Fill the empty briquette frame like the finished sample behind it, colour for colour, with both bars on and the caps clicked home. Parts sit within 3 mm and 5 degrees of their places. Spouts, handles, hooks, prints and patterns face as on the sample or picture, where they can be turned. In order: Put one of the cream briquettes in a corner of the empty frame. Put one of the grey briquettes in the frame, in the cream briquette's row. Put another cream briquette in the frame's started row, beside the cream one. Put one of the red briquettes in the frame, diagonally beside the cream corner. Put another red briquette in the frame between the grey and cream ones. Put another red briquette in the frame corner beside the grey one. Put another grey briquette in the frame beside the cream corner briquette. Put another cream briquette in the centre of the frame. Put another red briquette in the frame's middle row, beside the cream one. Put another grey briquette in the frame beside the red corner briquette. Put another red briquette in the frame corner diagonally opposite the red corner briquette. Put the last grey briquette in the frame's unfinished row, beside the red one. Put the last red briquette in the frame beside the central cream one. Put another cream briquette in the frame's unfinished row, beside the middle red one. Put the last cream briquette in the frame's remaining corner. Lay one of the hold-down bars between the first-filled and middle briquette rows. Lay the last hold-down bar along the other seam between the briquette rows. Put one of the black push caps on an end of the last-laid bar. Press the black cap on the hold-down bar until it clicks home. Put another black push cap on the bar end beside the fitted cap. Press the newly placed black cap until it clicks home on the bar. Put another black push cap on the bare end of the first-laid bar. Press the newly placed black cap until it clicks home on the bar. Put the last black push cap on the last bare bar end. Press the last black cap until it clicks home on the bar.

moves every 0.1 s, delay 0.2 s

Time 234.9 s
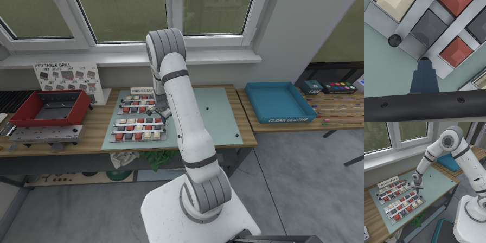C552 R466682396499600501425499566000e485545351 E473552

hold
hold
R500497501
R503493502
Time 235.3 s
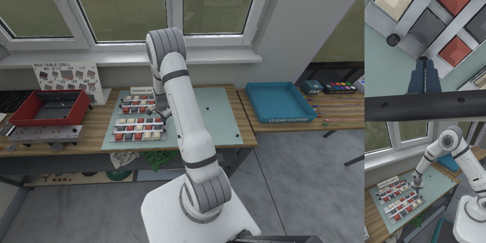C552 R466682395499600501425499566000e486545350 E473552

R514491507500499500500
R526492512500497500500
R537494518500496500500
R544495521500496500532
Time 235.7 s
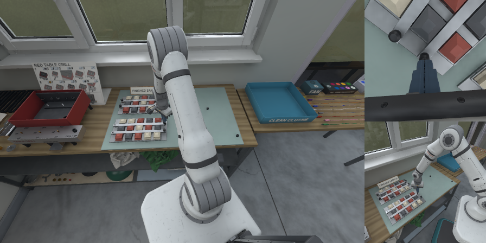C552 R470680397500600501425499566000e490543349 E473552

R548496522500495500500
R549497522499495500500
R549498522499495499500
R548499523500495499500
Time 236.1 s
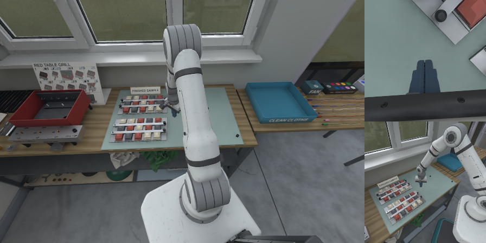C552 R488678405499600501420499561000e502544353 E473552

R548500523500495500500
R548500523500496500500
R549502522500496499500
R548503522500495499500
